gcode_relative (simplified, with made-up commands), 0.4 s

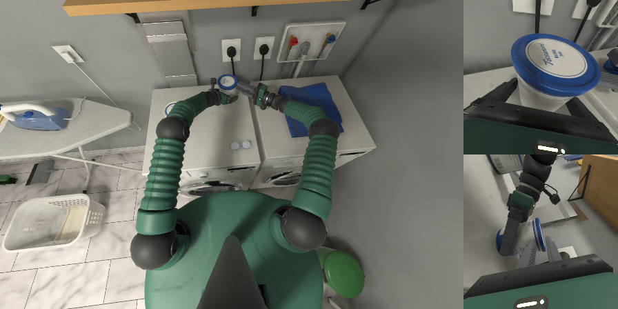R 755 -119 123, 58 81 0, 0 0 100, 25. L 803 -56 30, 67 -48 -57, -58 -82 0, 110. Base. Camera 95 -8 736, 40 -4 -91, -10 -99 0

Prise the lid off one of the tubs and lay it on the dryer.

T2 G91 G1 X0.1 Y-0.6 Z0.0 A0.1 B0.0 C-0.1 S85.7
